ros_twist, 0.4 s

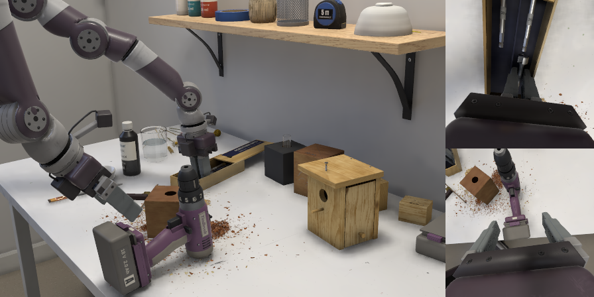R 540 -161 175, 41 47 -78, 75 -66 0, 90. L 576 351 22, 11 3 -99, 87 -49 8, 13. Camera 886 -1005 559, -18 93 -31, 98 17 -4

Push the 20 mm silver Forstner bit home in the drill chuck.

right_twist: {linear: {x: -0.001, y: -0.001, z: 0.000}, angular: {x: 0.00, y: 0.00, z: 0.00}}
right_gripper: {position: 0.090}
left_twist: {linear: {x: -0.001, y: 0.000, z: -0.004}, angular: {x: -0.02, y: -0.02, z: -0.02}}
left_gripper: {position: 0.013}
